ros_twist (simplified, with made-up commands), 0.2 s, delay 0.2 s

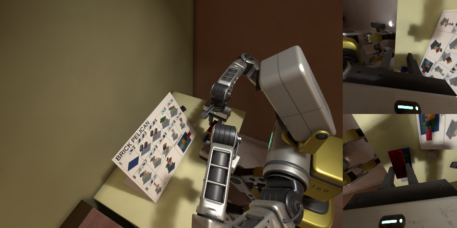R 343 -61 160, 0 0 -100, 99 -11 0, 31. L 251 199 241, 0 0 -100, 99 -11 0, 39. Base. Camera 205 496 851, 38 -56 -73, -87 -49 -8

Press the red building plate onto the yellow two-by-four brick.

right_twist: {linear: {x: -0.001, y: -0.001, z: -0.021}, angular: {x: 0.03, y: 0.03, z: 0.00}}
right_gripper: {position: 0.000}
left_twist: {linear: {x: 0.000, y: 0.000, z: 0.000}, angular: {x: 0.00, y: 0.00, z: 0.00}}
left_gripper: {position: 0.039}
cmd_vel: {linear: {x: 0.000, y: 0.000}, angular: {z: 0.00}}
